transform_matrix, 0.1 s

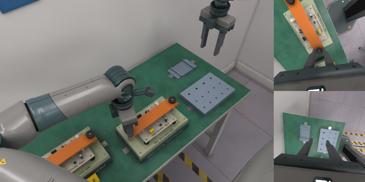R 561 -335 202, 0 0 -100, -100 -7 0, 60. L 470 147 137, 0 0 -100, -96 27 0, 30. Base. Camera 106 295 819, 56 -31 -77, -56 -83 -7
right matrix: 0.071 -0.997 -0.001 0.561 -0.997 -0.071 0.002 -0.335 -0.002 0.001 -1.000 0.202; gripper: 0.060
left matrix: -0.272 -0.962 0.003 0.470 -0.962 0.272 0.000 0.147 -0.001 -0.002 -1.000 0.137; gripper: 0.030
base: 0.000 0.000 0.000

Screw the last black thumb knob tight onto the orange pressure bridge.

right matrix: 0.071 -0.997 -0.001 0.561 -0.997 -0.071 0.003 -0.335 -0.003 0.001 -1.000 0.202
left matrix: -0.799 -0.602 0.005 0.470 -0.602 0.799 -0.002 0.147 -0.003 -0.005 -1.000 0.136; gripper: 0.020
